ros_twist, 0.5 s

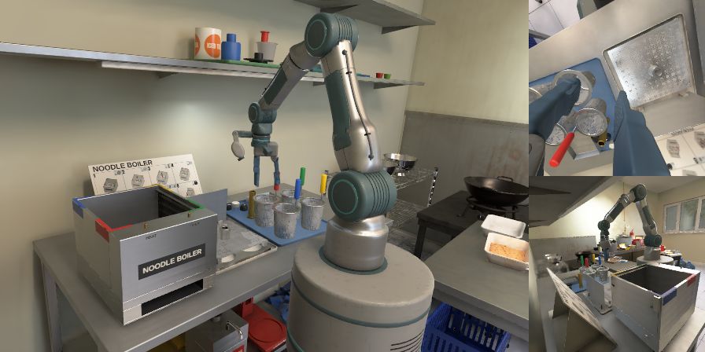R 502 13 236, 0 -1 -100, 46 89 -1, 56. Base. Camera -539 642 602, 82 -51 -27, -51 -86 6

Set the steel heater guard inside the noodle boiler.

twist: {linear: {x: 0.031, y: 0.224, z: -0.101}, angular: {x: -0.01, y: -0.01, z: -0.40}}
gripper: {position: 0.056}
cmd_vel: {linear: {x: 0.000, y: 0.000}, angular: {z: 0.000}}
